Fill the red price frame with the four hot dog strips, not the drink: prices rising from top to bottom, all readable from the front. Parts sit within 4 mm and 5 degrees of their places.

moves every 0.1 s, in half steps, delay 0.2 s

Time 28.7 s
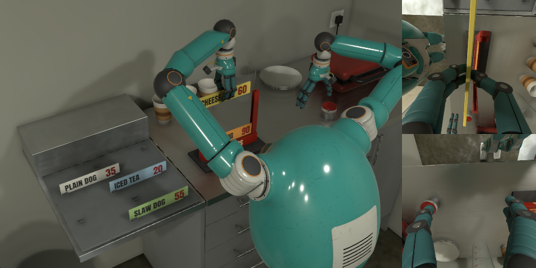C536 R607751648500600501416500446126t500425646i512574647m488574647e679707631 L519725610504600494446507584000t500509645i512492647m488492646e476682553

Li500521489m500516492
L500498500
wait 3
L502502506
L509502514500498500500
L514506527
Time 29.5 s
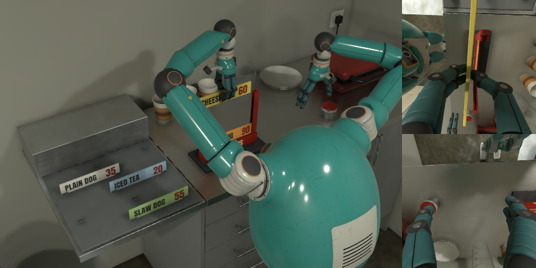C536 R607751648500600501416500446126t500425646i512574647m488574647e679707631 L519725610504600494446507584000t500509645i512492647m488492646e476682553

L521508537
L523508541500498503500
L521508537
L514512527
L507518515
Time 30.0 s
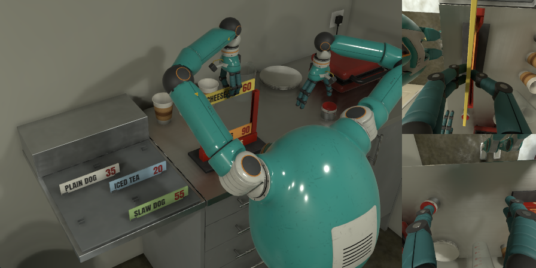C536 R607752648500600501416500446126t500425646i512574647m488574647e679707631 L524727619503600494445507583000t500509645i512492647m488492646e482683560

L502520506
L501522502
L500520500
L500516500
L500508500
